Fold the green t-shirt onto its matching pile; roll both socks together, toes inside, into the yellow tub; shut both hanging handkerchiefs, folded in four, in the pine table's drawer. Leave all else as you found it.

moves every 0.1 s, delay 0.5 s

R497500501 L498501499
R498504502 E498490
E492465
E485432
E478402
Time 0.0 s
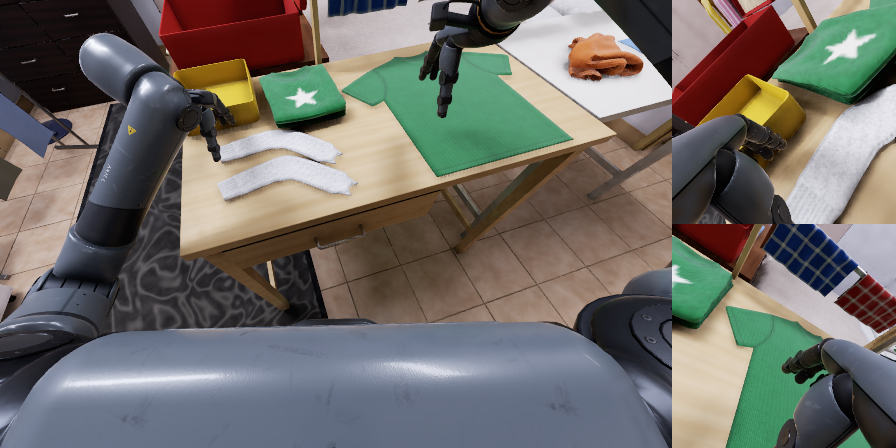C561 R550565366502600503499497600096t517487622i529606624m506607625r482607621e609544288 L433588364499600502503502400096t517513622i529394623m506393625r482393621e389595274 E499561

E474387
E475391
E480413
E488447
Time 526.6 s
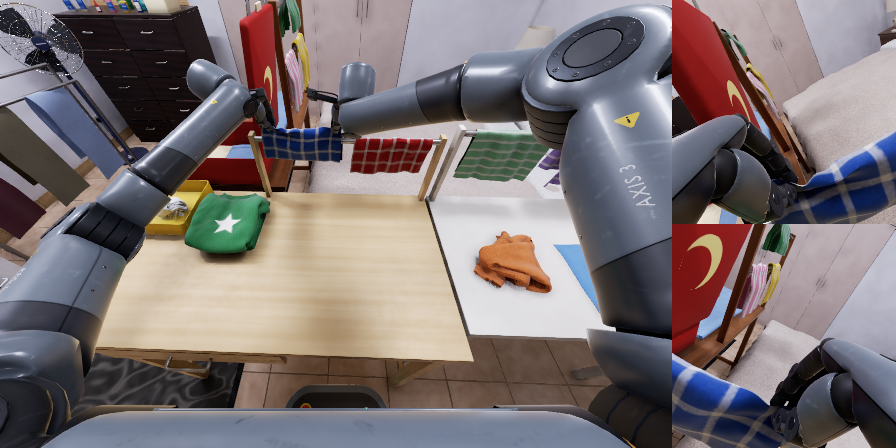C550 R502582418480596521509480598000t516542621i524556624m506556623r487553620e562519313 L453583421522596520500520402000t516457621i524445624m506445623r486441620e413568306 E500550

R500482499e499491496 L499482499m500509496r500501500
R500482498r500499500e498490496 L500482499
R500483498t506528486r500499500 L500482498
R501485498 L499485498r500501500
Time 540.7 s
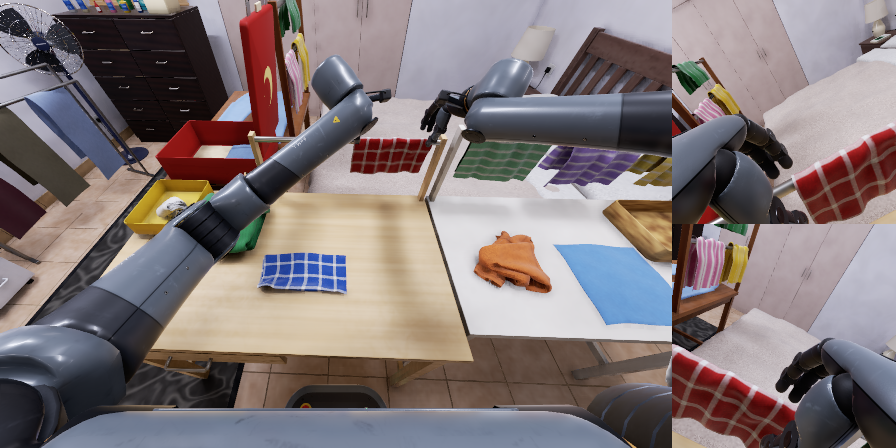C550 R566578405480596521508480598044t517516623i526577624m506577625r485578621e609521288 L517578407521596519500520402045t517484623i526423625m506423625r485422621e449573313 E500550

hold
hold
R500504502t500501500r500499500 L503505501t500499500r500501500
R500508503i500498500m500499500 L505509502m500501500
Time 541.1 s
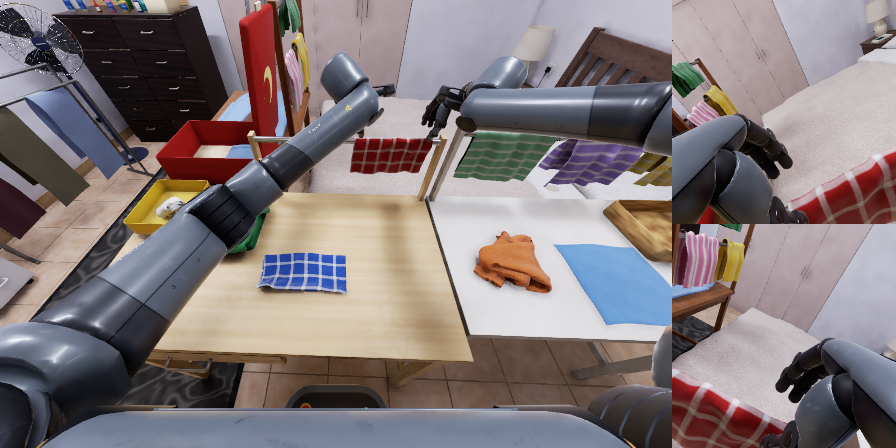C550 R569579414480596521508480598044t517516623i526577624m506577625r485578621e605523294 L520580416521596519500520402045t517484623i526423625m506423625r485422621e456567315 E500550

R499512504t500504500 L506513503t500495500i500502500m500502500
R499514504t500502500m500498500r500498500 L506515503t500498500r500502500
R499513503t500502500m500499500 L504514502t500497500
R500512501t500506500i500497500m500498500r500497500e497501503 L501512501t501494499i500504499m500503499r500503500
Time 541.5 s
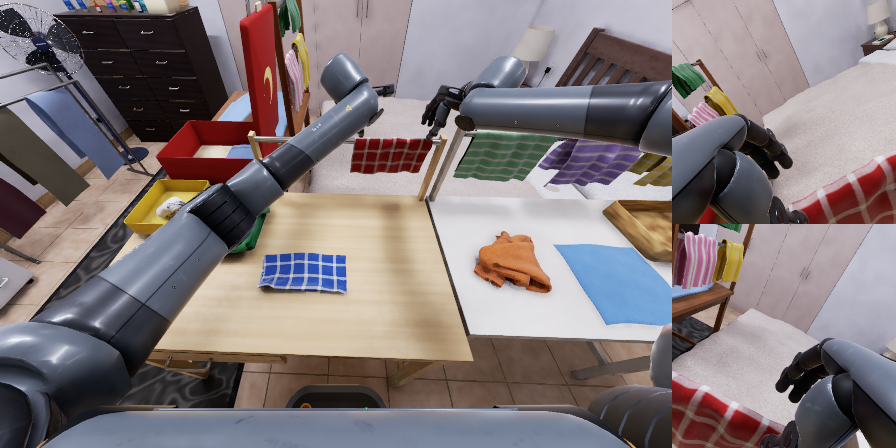C550 R569579414480596522508480598044t517516623i526577624m506577625r485578621e605523295 L520580416521596520500521402045t517484623i526423625m506423625r485422621e456567315 E500550

R500512500t500499500i500500501m500499500e498503503 L500512500t500499500i500501500m500501500
R499510501t500503500i500498500m500498500r500497500e499505502 L500511500t500497500i500502500m500502500r500503500
R500509500t499500500i500498500m500498500 L500509500t500501501
R500506500t500502500m500499500 L500506500t500499500i500501500
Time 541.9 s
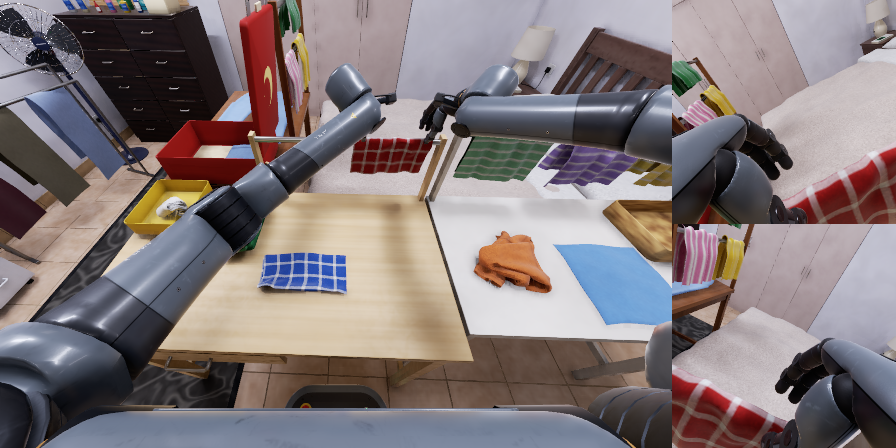C550 R569584416480596521509480598040t517519623i526576624m506576625r485576621e603526297 L522585417521596520500521402040t517481623i526424625m506424625r485423621e458568314 E500550

R500503500t501506499i500496499m500498499 L500503500t500494499i500503500m500502500
Rt501500500i500499500m500499500 Lt500501500i500501500m500501500
Rt500498500
Rt500499501i500499501m500498501r500498500 Lt500501500i500501500m500502500r500502500
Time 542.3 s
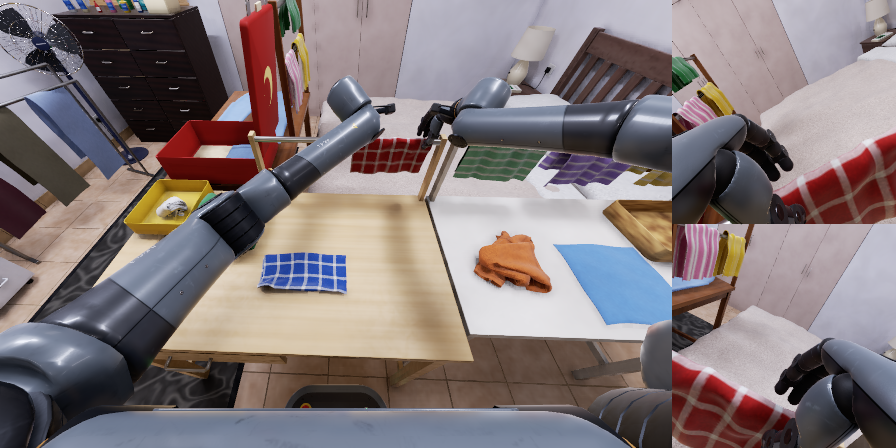C550 R569589416480596521509480598037t517521623i526575625m506574625r485573621e603527298 L523590418521596520500521402035t517478623i526426624m506426625r485427621e459570314 E500550

Rt500502500i500499500m500499500 Lt500497500i500501500m500501500
Rt500507499i500496499m500499499 Lt500493499i500503500m500502500r500502500
Rt500501500i500499500m500498500 Lt500501500i500499500m500501500
Rt500501500i500498500m500497500r500498500 Lt500498500i500501500m500502500r500503500
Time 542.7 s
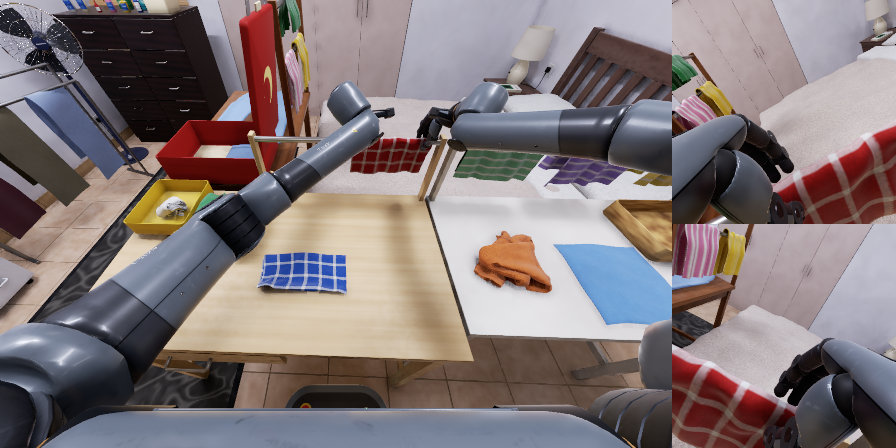C550 R569591416480596522509480598030t517525623i526571624m506572624r485572621e603528298 L523592418521596520500521402030t517475623i526429624m506428625r485428621e459571313 E500550

Ri500499500m500500501r500497500 Lt500500501m500502500
Rt500506499i500496499m500499499 Lt500499500i500501500m500501500r500504500
Rt499500500i500499500m500499500 Lt500495499i500503500m500502500r500504500
Rt500503500i500498500m500498500r500497500 Lt499500500i500500501m500499500r500501500
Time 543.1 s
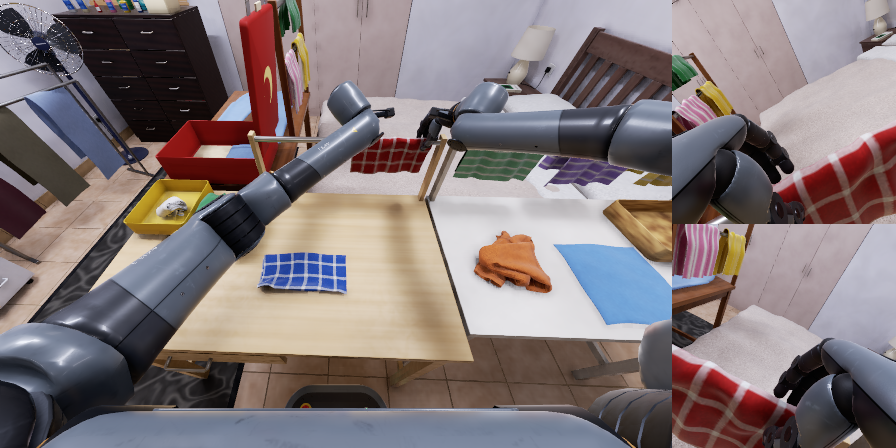C550 R569591416480596522509480598028t517525623i526570625m506571624r485570621e603528298 L523592418521596520500521402028t517474623i526430624m506430624r485430621e459571313 E500550

Rt501506499i500497500m500497500r500495500 Lt500497500i500501500m500501500r500502500
Rt501509498i500495499m500497499 Lt500501501i500501500m500502500r500501500
Ri500495499m500497499r500496500 Lt500499500i500502500m500501500r500503500
Rt500507498m500497499r500496500 Lt500496499i500504500m500501500r500503500
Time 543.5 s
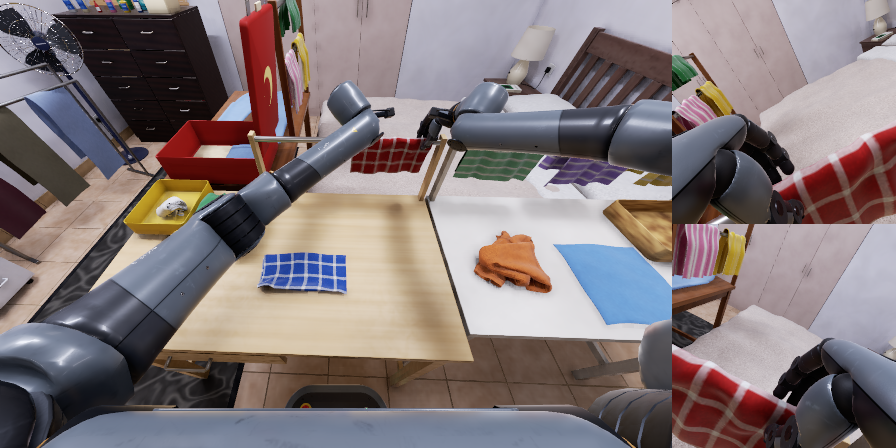C550 R569591416480596522509480598024t517527623i525567624m506569625r486568621e603528298 L523592418521596520500521402026t517473624i526431624m506432624r486433621e459571313 E500550

Rr500498499 Lt501491497i499506498m500503499r500502499
Rr500497499 Lt501490497i500506498r500502499
R500499499500500499500
Rr500498499 Lt501492498
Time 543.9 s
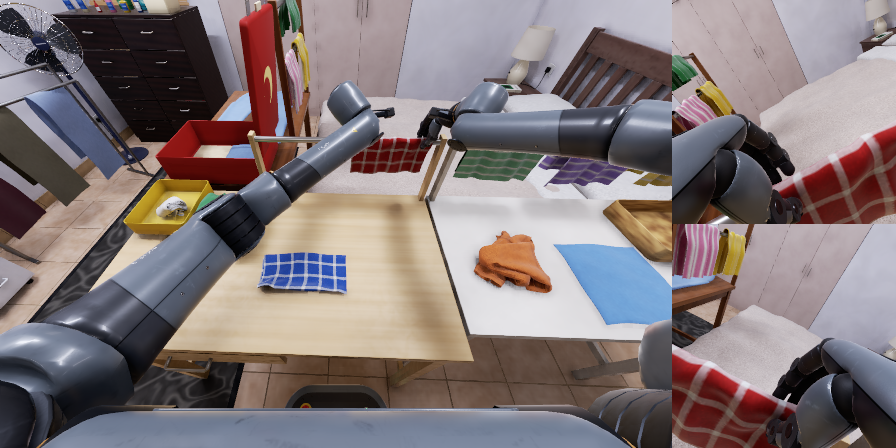C550 R569591416480596522509480598017t517531623i525565624m506566624r486565621e603528298 L523592418521596520500521402022t517471623i525432625m506433624r486435621e459571313 E500550

Ri500495499
hold
hold
hold
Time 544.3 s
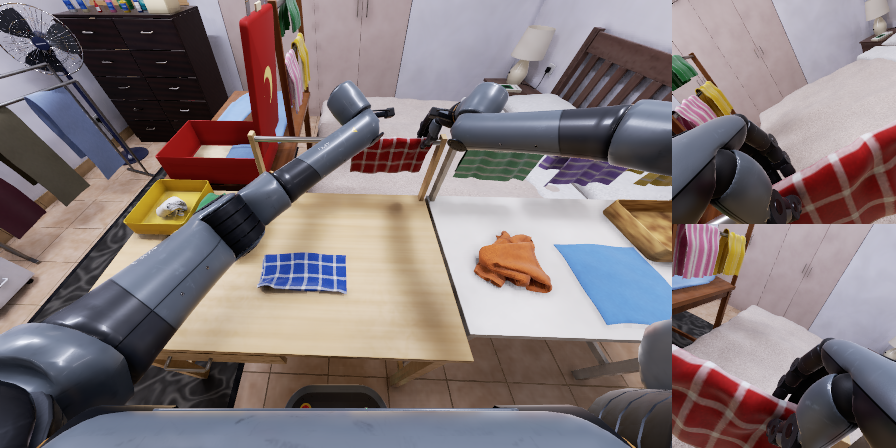C550 R569591416480596522508480598017t517531623i525564624m506565624r486564621e603528298 L523592418521596520500521402017t517469623i525436624m506435624r486436621e459571313 E500550

hold
hold
hold
L500499499
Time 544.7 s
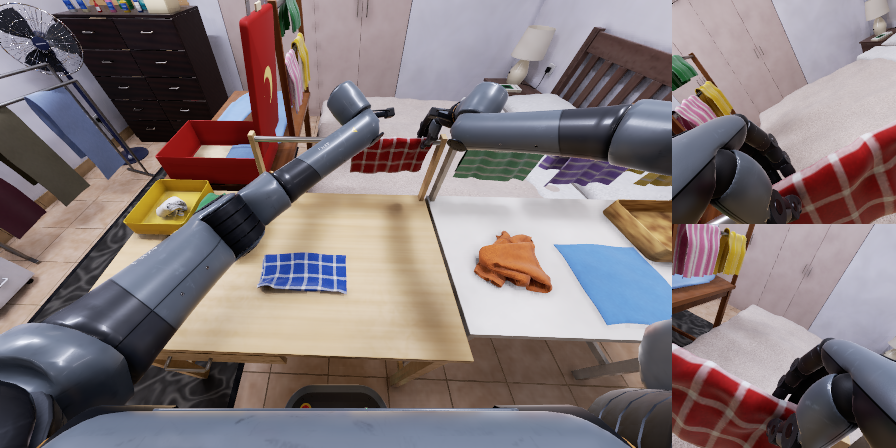C550 R569591416481596521508480598017t517532623i525564624m506565624r486564621e603528298 L523592418521596520500521402017t517469623i525436624m506435624r486436621e459571313 E500550

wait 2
L500498499
R500498500 L500497499
R500497499
R500497499 L500497499
R500496499 L500497499
hold
R500496499m500497500 L499498500i500502500e498496502
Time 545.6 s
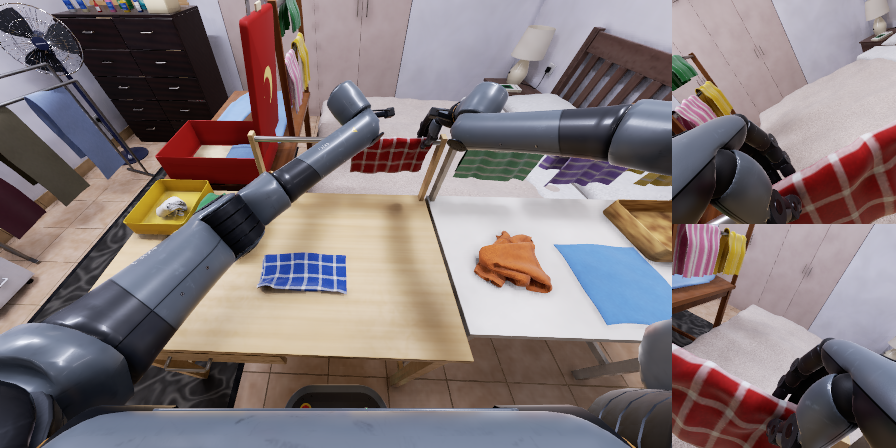C550 R569591416481596521508480598017t517531623i525564624m506565624r486564621e603528298 L523592418521596520500521402017t517469623i525436624m506435624r486436621e459571313 E500550

R500496500r500498499 L499498500
Rt501507499 Lm500502500
R500499500i500496499m500497499r500499500 L500499500t500496499m500501500r500501500
R500499500 L500499501t500499500i500499500
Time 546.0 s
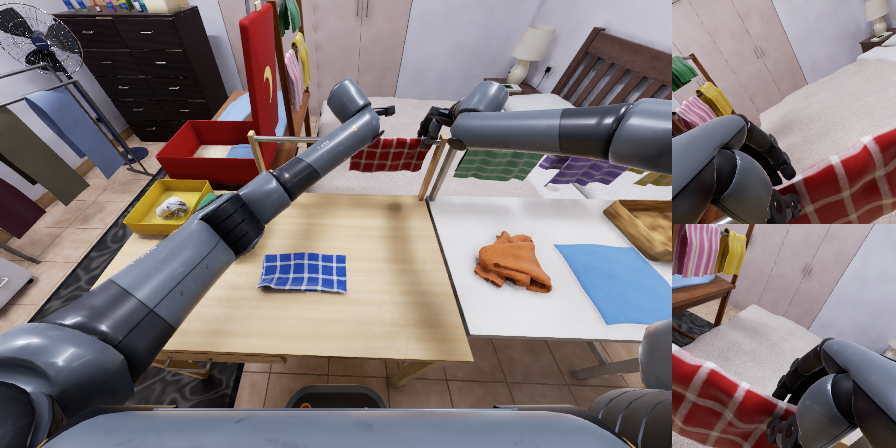C550 R569590416481596521508480598017t517531623i525564624m506565624r486565621e603528298 L523591418521596520500521402014t517467622i525438623m506435624r486436621e459570313 E500550

R500499500t501507498i500496499m500496499 L500499501
R500499500 Lt500499500i500500501
R500498500t501503499i500499500m500498499 L500499500t500497500i500501500m500501500
L500498500t500496499i500502500r500501500
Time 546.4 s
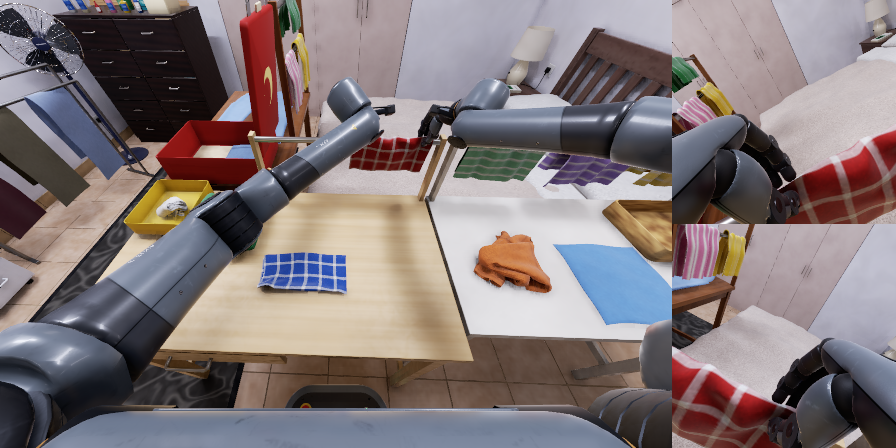C550 R569589417481596522508480598013t517533622i525562624m506565625r486564621e603528298 L523590418521596520500521402010t518464622i525440623m506436624r486437621e458570314 E500550

R500498500 Lt500496499i500502499m500502500
Rm500498500 L500498501t500496499i500502500
R500499501 L500498500i500502500r500501500
R500498500 L500498500i500502500m500501500
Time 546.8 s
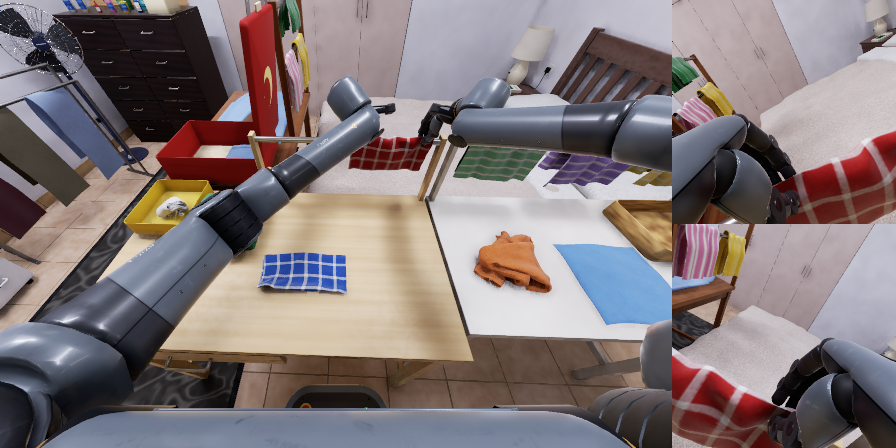C550 R569589416481596522508480598011t517534623i525560624m506564625r486564621e603527298 L523589418521596520500521402010t517464622i525439624m506437624r486438621e458569314 E500550

Rt500502500i500499500 L499498500t500498500i500502500m500502500
R500498500t500502500 L500498500r500501500
Rt500503500i500498500m500499500r500499500 L500498500t500498500i500502500
R500498500t500504499i500498500m500498500 L500498500t500497499i500503499m500502499
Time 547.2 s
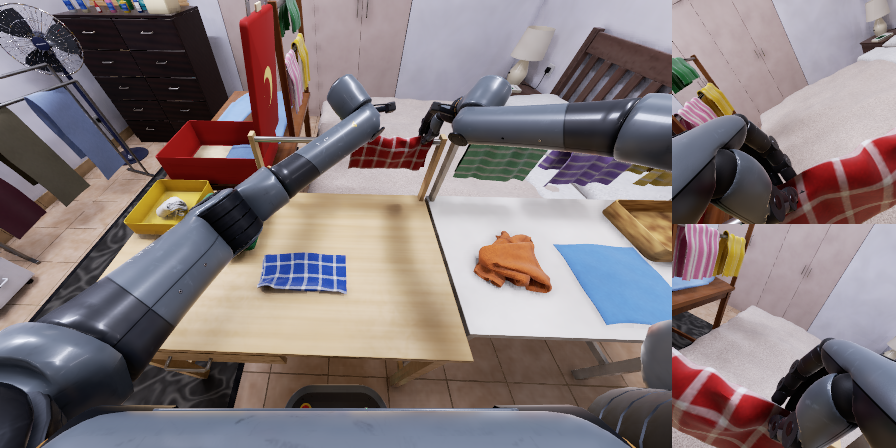C550 R569588416481596522508480598009t517535622i525560624m506562624r486563621e603527298 L523589418521596520500521402004t517460621i525441623m506439624r486439621e458569314 E500550

R500498500t500505498i500497499 L500498500m500502500r500501500
Ri500497499m500498499r500499500 L500498500
R499498500t500503499 L500498499
L500498499r500501500
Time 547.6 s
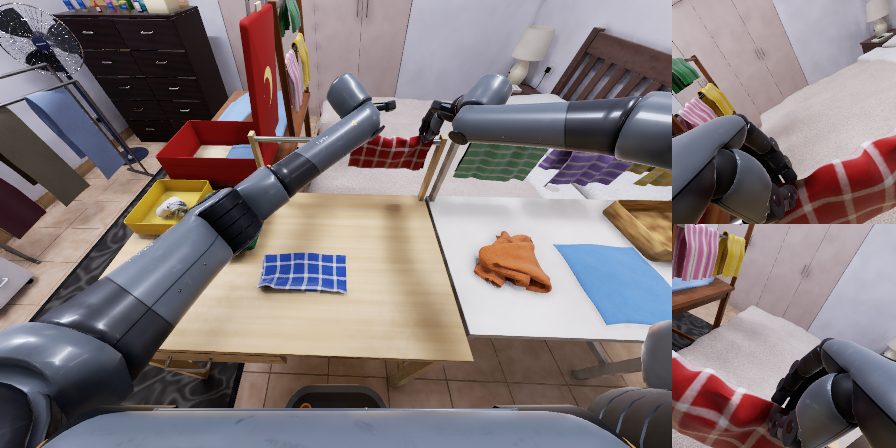C550 R569587416481596522508480598007t518537622i525559624m506561624r486563621e603527298 L523588418521596520500521402000t517458621i524443624m506440624r486440621e458569314 E500550

R500498500m500499500r500499500 L499498500t501497499i500503499
R500497500 L499497500
R500496500 L500496500r500501500
R500495499r500499500 L500496500
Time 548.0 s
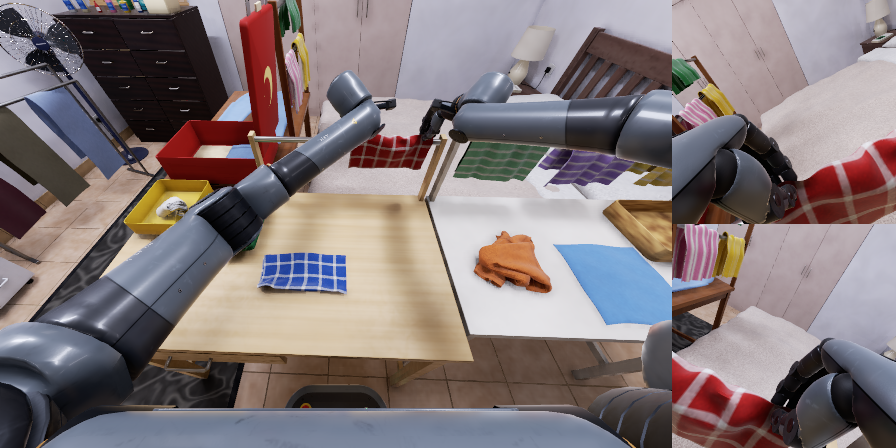C550 R569586416481596522508480598000t517541621i524556623m506559623r486562621e603526297 L523587418521596520500521402000t517458621i524443624m506442624r486441621e458568314 E500550

R500495499 L500496500
R500495500 L500496500r500501500
R499496500r500499500 L500496500
R499497500 L500497499
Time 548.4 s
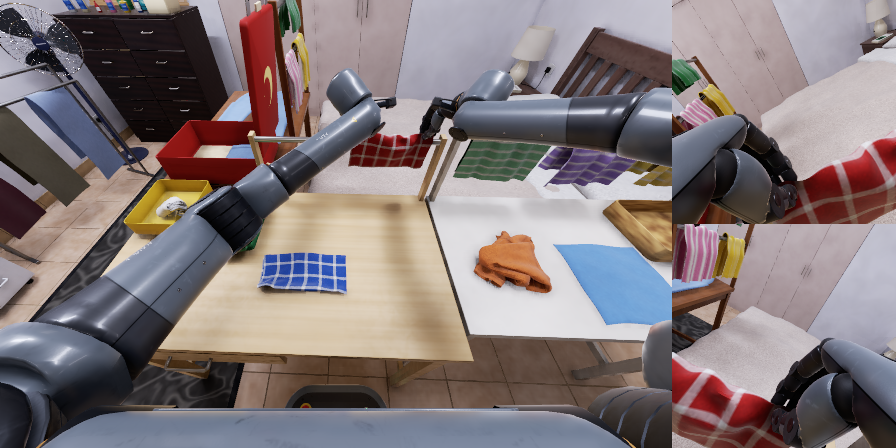C550 R569585416481596522508480598000t517541621i524557623m506558623r486561621e603526297 L523586418521596520500521402000t518458621i524443624m506442624r486442621e458568314 E500550

Lr500501500
Rr500499500
R500500500
Lr500501500
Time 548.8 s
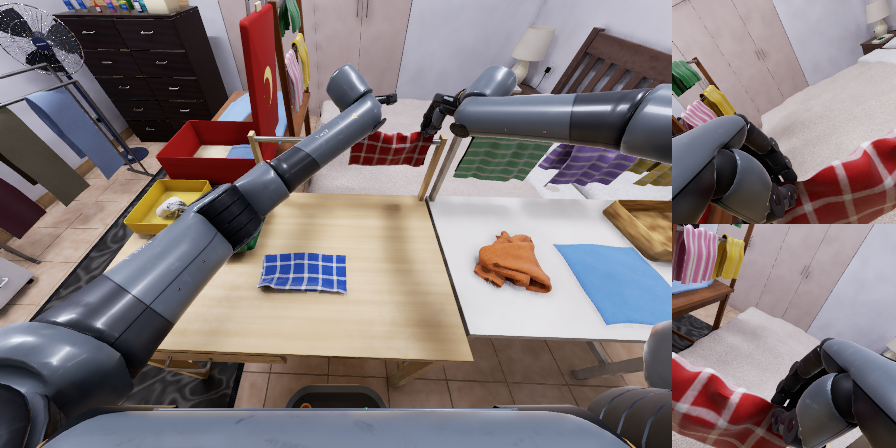C550 R569583416481596522508480598000t517541621i524557623m506558623r486560621e603525297 L523584418521596520500521402000t518458621i524443624m506442624r487443621e459567315 E500550

Ri500498500r500499500
hold
Lr500501500
Rt500502500m500499500r500499500
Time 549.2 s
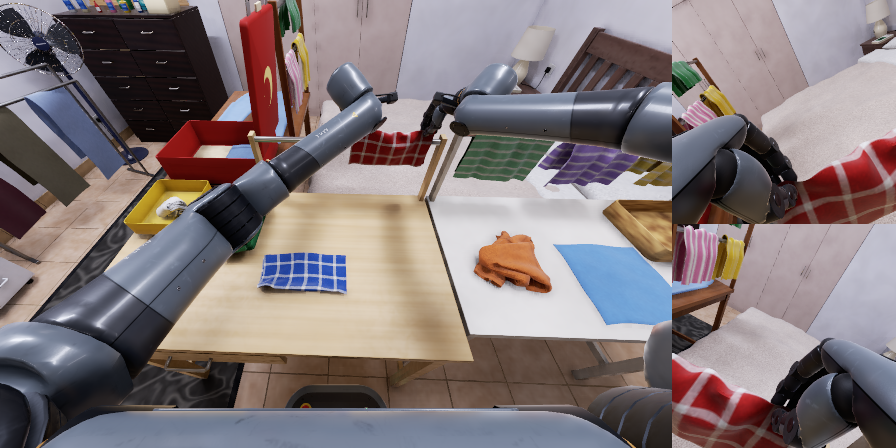C550 R569583416481596522508480598000t517541621i524557623m506558623r486559621e603525297 L523584418521596520500521402000t518458621i524443624m506442624r487444621e459567315 E500550

Ri500498499
Rt501507498i500495498m500498499r500498500 Lt501493498i500505498m500502499r500501499
R500498500t502517493i499489496m500495498r500497499 L500498500t502483493i499511496m500505498r500503499
R500496500t504524488i499484493m500493497r500496498 L500496500t503475487i499516493m500507496r500503499
R500493500t504524488r500496499 L500494500t504475487i499517493m500507497
R500491499i499484493m500493498r500498499 L499492500r500502499
R500489499t504524487r500499500 L499489499
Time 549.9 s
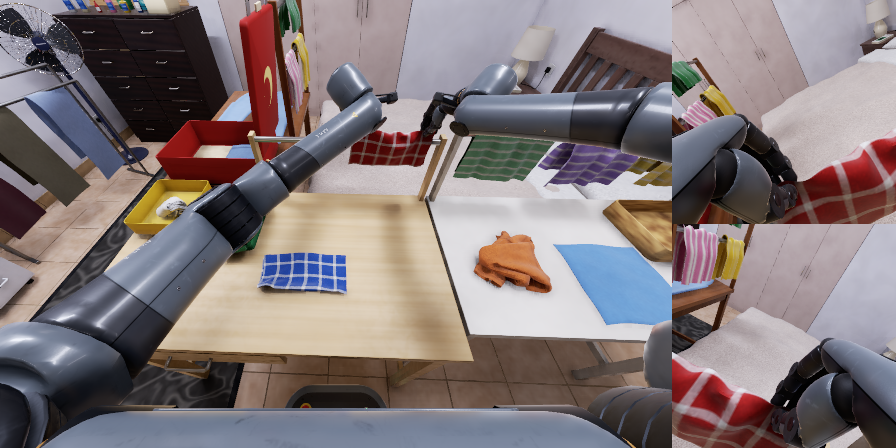C550 R569583416481596522508480598000t517542621i524556624m506557623r486557621e603525297 L523584418521596520500521402000t518458621i524443624m506442624r487445621e459567315 E500550

R500487499i499483492r500499500 L499486499t503476487i498519492m500506497
R500485499t504525487i499482492m500493497 L499484499
R500483499e498491498 L499483499t503476487m500507497
R500482499m500492497r500499500 L499482499
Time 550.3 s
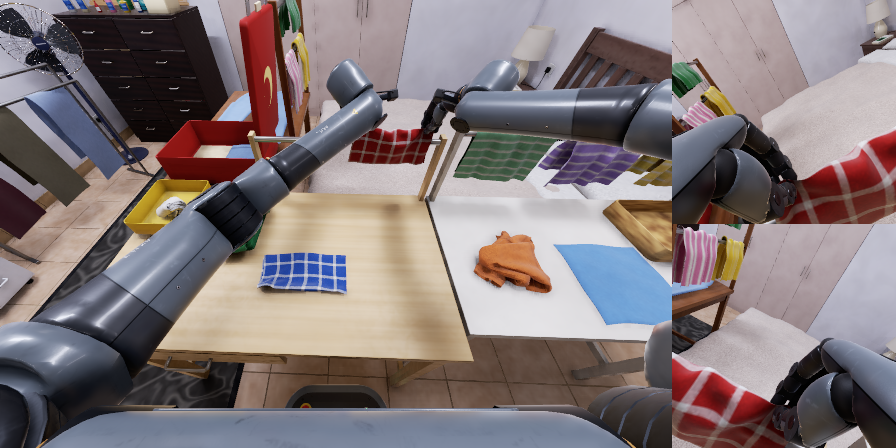C550 R569581416481596522508480598000t517544621i524556624m506556623r487553619e603525297 L523582418521596520500521402000t518456621i524442624m506445623r487448619e459566315 E500550

R501482499 L498483499
R501483499r500499500 L499483499t504475487
R500484499i498481492m500492496r500499500 L499483498
R500485498 L499485498
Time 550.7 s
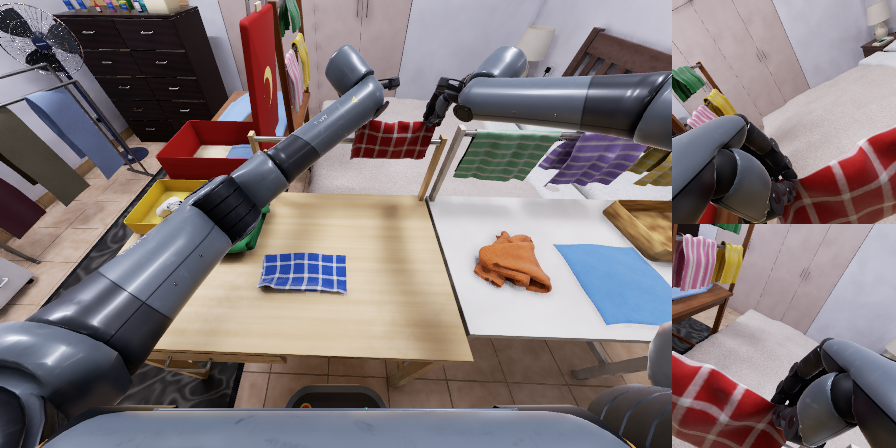C550 R569575416481596522508480598000t517544621i524556624m506555623r487552619e603523296 L522576418521596520500521402000t518455621i524442624m506445623r487449619e459564315 E500550

R500486497r500499500 L500486498i498520492
R500488496t504526486 L500487496
R501489494r500499500 L499489493
R501488491 L500489490i498520491m500508497e491497502
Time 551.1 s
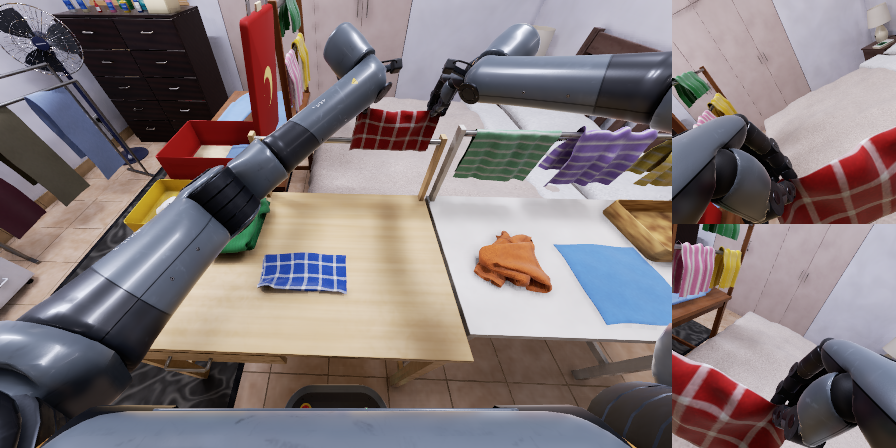C550 R569568416481596522508480598000t517544621i524556624m506555624r487551619e602520295 L522568417521596520500521402000t517455621i524442624m506445623r487449619e459560316 E500550

R501488487r500499500 L500489488e489496502
R500490484m500491496 L500490485
R501491483r500499500 L500492483t504474487
R502494483 L501494482499500500500t504474486
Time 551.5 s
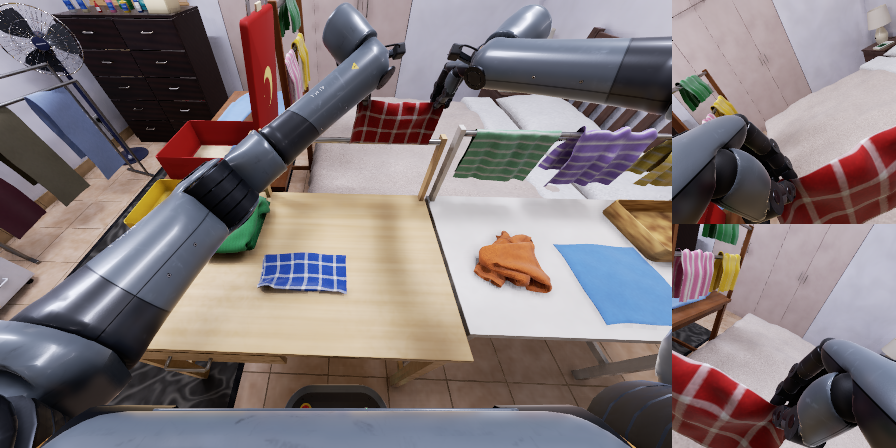C550 R569562414481596522508480598000t517544621i524555624m506555623r487550619e603518293 L522562416521596520500521402000t517455621i524443625m506445623r487449619e459557317 E500550

R502497483499500501500r500499500 L501496483
R501500482 L500500482500500500500i498521491
R501502480500499500500r500499500e510498483 L500503480
R501505478 L500505478
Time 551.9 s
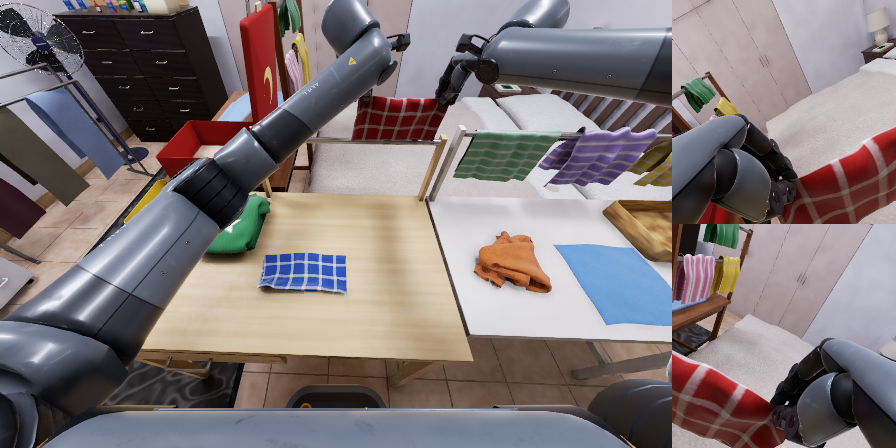C550 R570557408481596522508479597000t516544621i524555624m506555624r487549619e606516289 L522558410521596520500521402000t517455621i524443625m506445623r487449619e455557317 E500550

R501507477r500499500 L501507477500501500500
R502509476501500500500 L501509476m500509496
R502511477r500499500 L501511477
R501512479500499501500 L501512479500501500500
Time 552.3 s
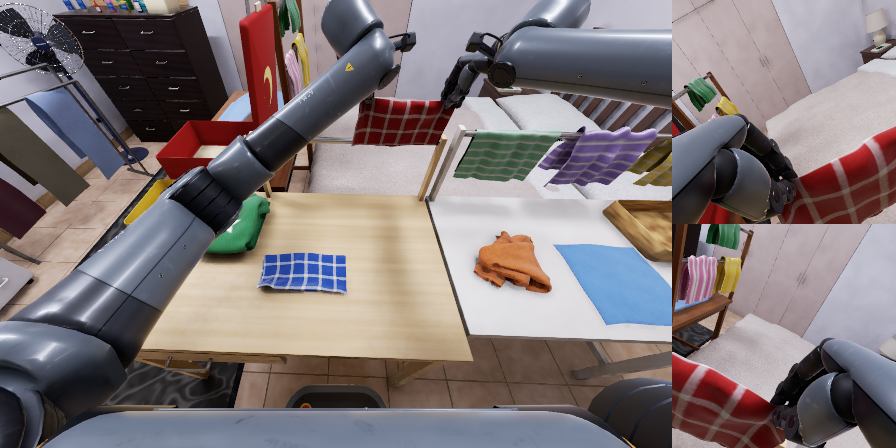C550 R570556401481596522508480598000t516544621i524555624m506555624r487548619e611515282 L522557402521596521500521402000t517455621i524443625m506445624r487449619e452561317 E500550

R501513481 L501512481
R501515483500499500500 L501514482e492512495
R501517484r500501500 L501517484500501500500e491512495
R502521484 L501522485
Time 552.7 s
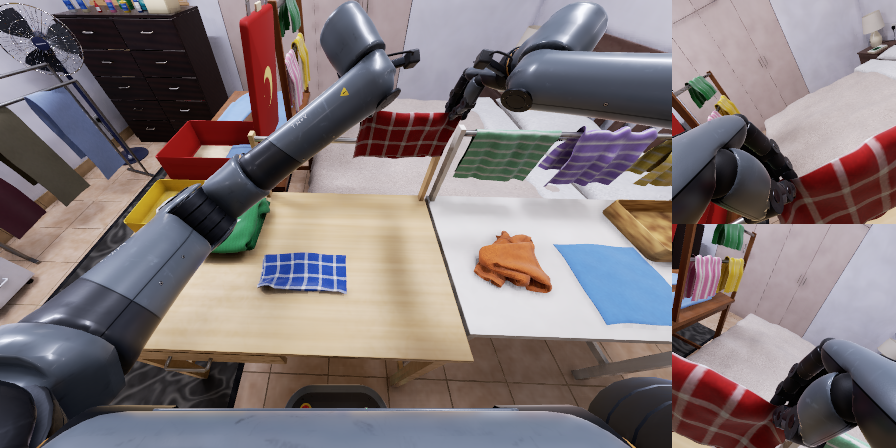C550 R571560390481595523508478597000t516544621i524555624m506555624r487547619e616516274 L522560392521595521499522402000t517455621i524443625m506445624r487449619e448568315 E500550

R502525484500499500500 L501525484
R501528484501499500500r500499500 L502528484501501500500
R501531484 L502531484
R501533484 L501533484
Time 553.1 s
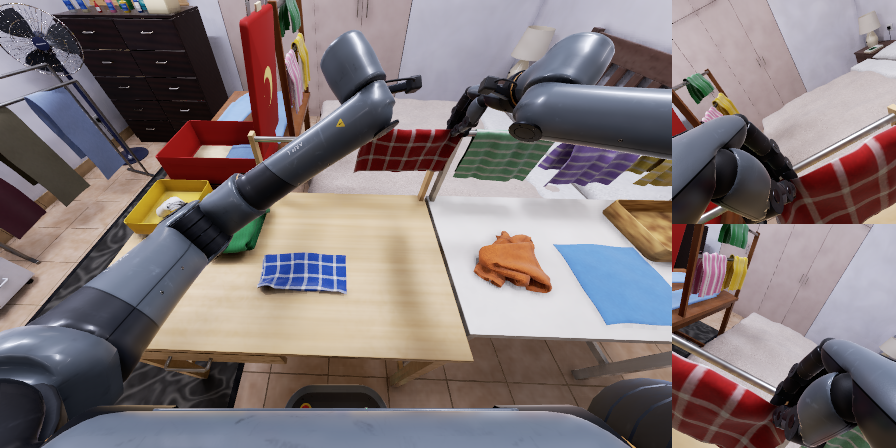C550 R572566382480595523507478597000t516544621i524555624m506555624r487546619e620519267 L523566384522595521499522403000t517455621i524443625m506445624r487449619e444574313 E500550

R502534485500499501500r500501500 L501534485
R502534486 L501534486500501500500
R502534487501499500500 L501534487e490515487
R501533488r500499500 L501533488500501500500e490513488
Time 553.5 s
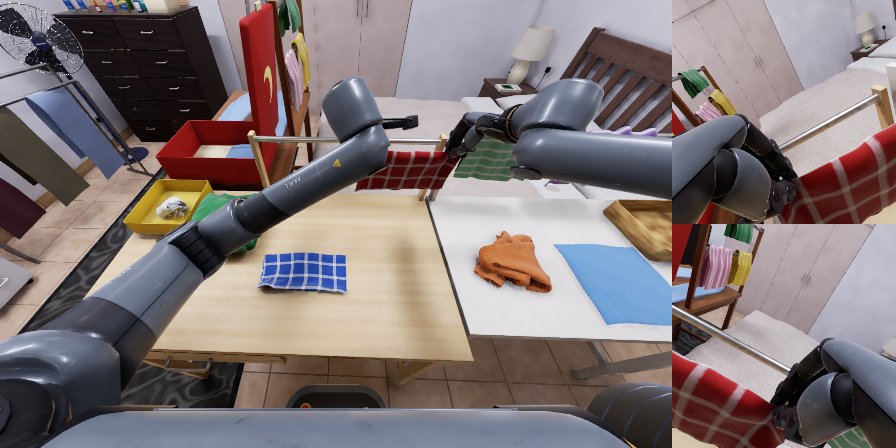C550 R572577375480595524506477597000t516544621i524555624m506555624r487547619e623522262 L523578377522595522497523403000t517455621i524443625m506445624r487449619e441582309 E500550

R501532488 L501532489e492513487
R501529490501499500500 L501529490e494512488
R501525491r500501500 L501526491501501500500
R501522492 L501522492
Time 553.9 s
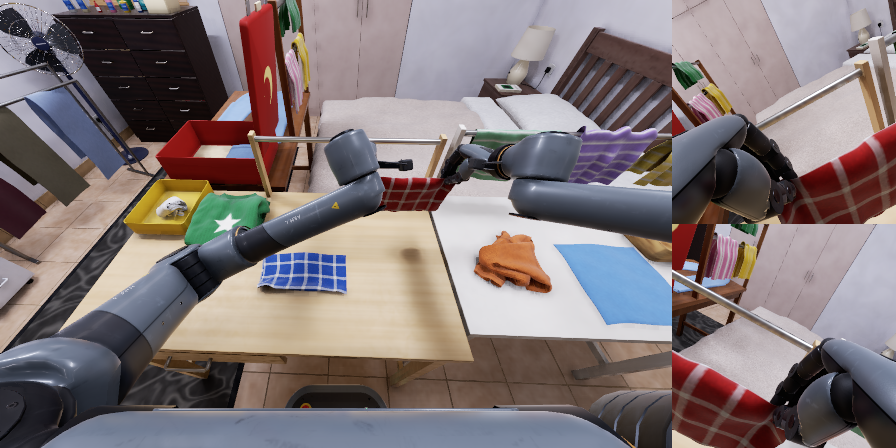C550 R573592369480595524505477597000t516544621i524555624m506555624r487547619e625526259 L524593370522595522496524403000t517455621i524443625m506445624r487449619e437591303 E500550

R501518494 L501518494
R500512496501499501500r500499500 L500513496500501500500
R500507498 L500508498
R500503499 L500503499
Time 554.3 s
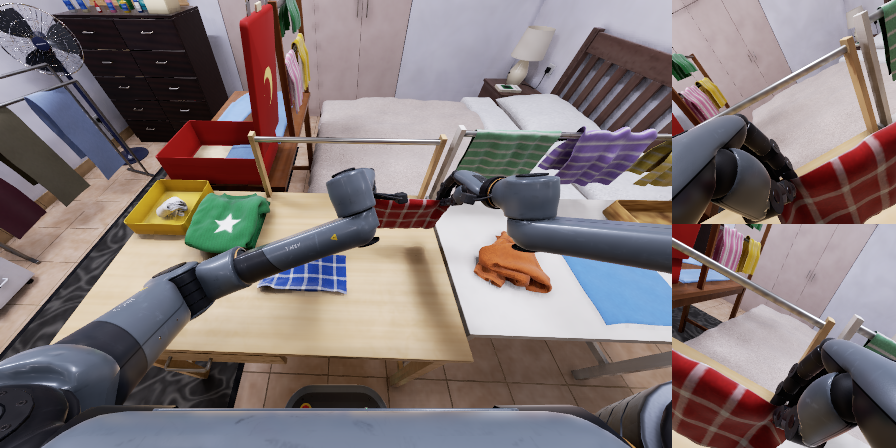C550 R573606364480595525504476597000t516544621i524555624m506555624r487546619e626530259 L524606366522595523496524403000t517455621i524443625m506445624r487449619e434597298 E500550

Rr500501500
hold
hold
Rr500499500
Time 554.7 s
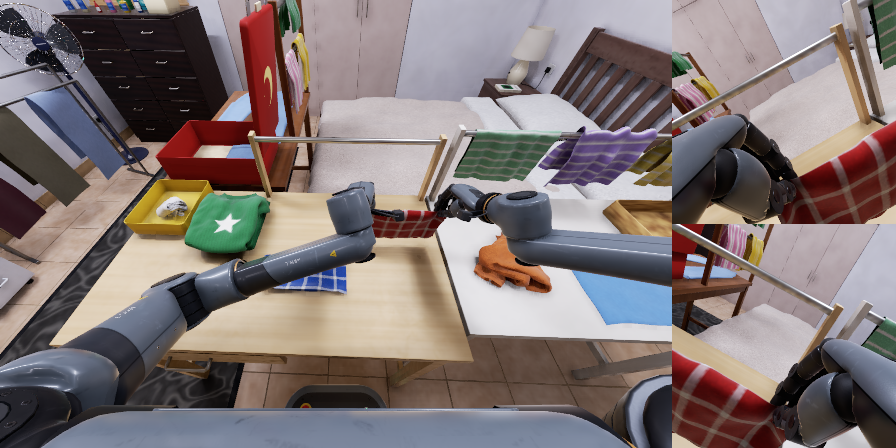C550 R574613362479594525503475597000t516544621i524555624m506555624r487547619e626533259 L525614363523595523494525403000t517455621i524443625m506445624r487449619e432600294 E500550

hold
R500501500 L500501499501500500500
R500504498r500501500 L500504497
R500508495501500500500 L500508495
R500513492 L500513493501500499500
R500516490501500500500r500499500 L500516491
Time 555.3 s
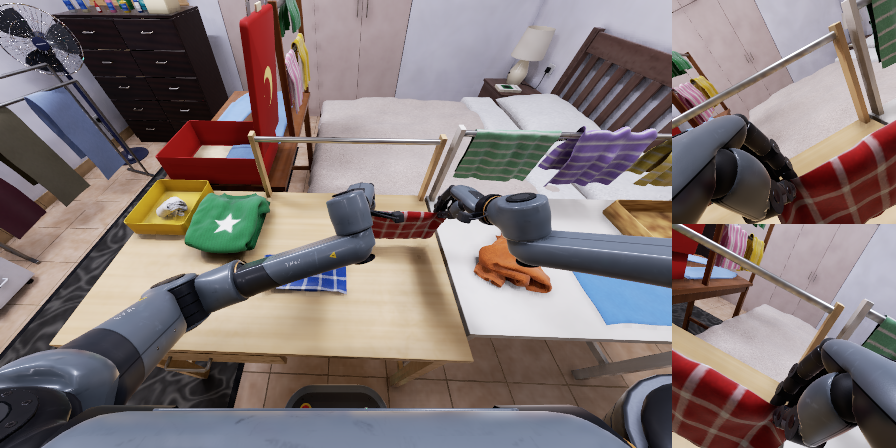C550 R574613362479594525503475597000t516544621i524555624m506555624r487547619e626533260 L525614363523595523494525403000t517455621i524443625m506445624r487449619e432600294 E500550

R500517490e500503502 L500517489
R500516489501500500500 L500516489501500500500e496505493
R499514489502500500500r500501500 L499515489e495504493
R499513488 L499513488502500500500e495505491
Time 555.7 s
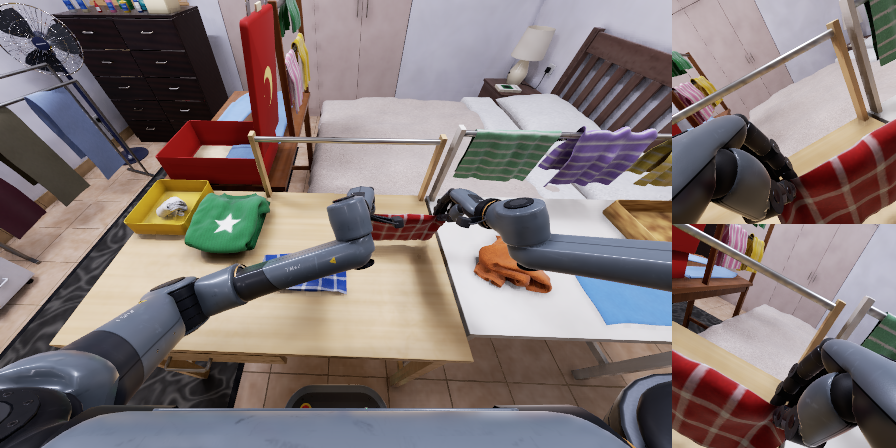C550 R574616360479594526503474597000t516544621i524555624m506555624r487547619e627534259 L525617362523594524494526404000t517455621i524443625m506445624r487449619e432601293 E500550

R499512487502499500500 L499513487502500500500e495506490
R500512486502499500500r500499499 L499513486502500499500e495506490
R500513486502500500500 L500512486502500499500
R499512485502500501500r500499500 L500512485502500500500
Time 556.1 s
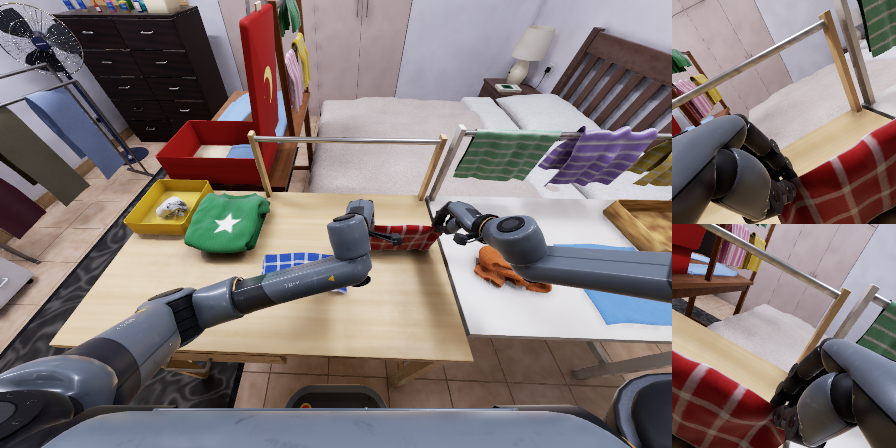C550 R574623356479594527503473596000t516544621i524555624m506555624r487546619e627535260 L525624357523594525494527404000t517455621i524443625m506445624r487449619e430604289 E500550

R499512484 L499513485502501500500
R500512484502500500500 L499513484
R499512484 L499512484502500500500
R499512484502499500500 L499511484
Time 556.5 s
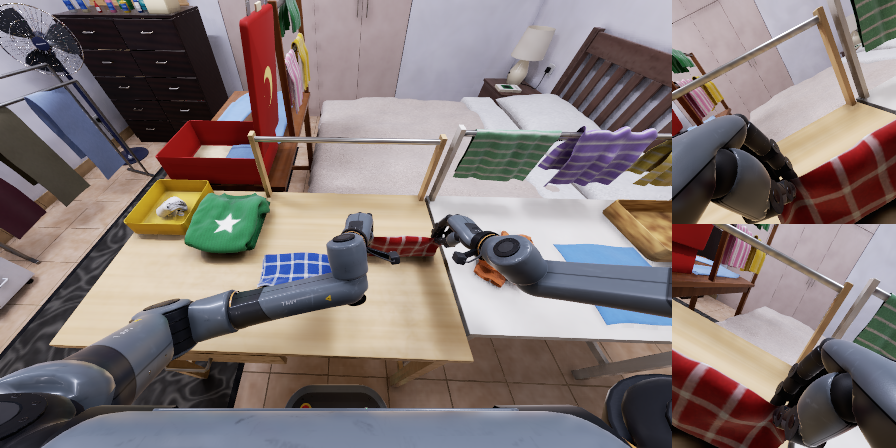C550 R574629350479593530502470595000t516544621i524555624m506555624r487547619e627537259 L524630352524593528495530405000t517455621i524443625m506445624r487449619e427607285 E500550

R499511484 L499512484502500499500
R499511484502500500500 L500511484502501499500e495503491
R499511484502500500500 L500511484502501500500e496502493
R499510484502500500500 L499510485502500500500e497502492
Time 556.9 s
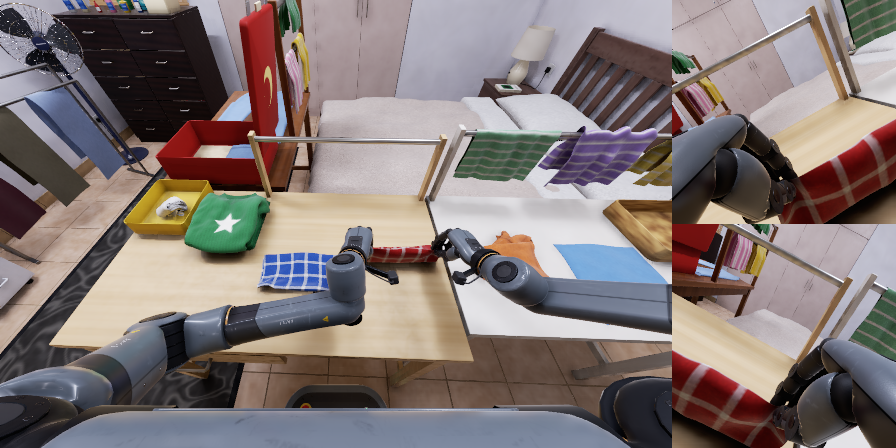C550 R573634343479592533503467594000t516544621i524555624m506555624r487546619e628539257 L524635345524592531494533406000t517455621i524443625m506445624r487449619e426609280 E500550

R500509485502499500500 L499510485
R500509486502499501500 L499509486501500500500
R499508487 L499508487502500500500
R499507488501500500500 L499508488502500499500
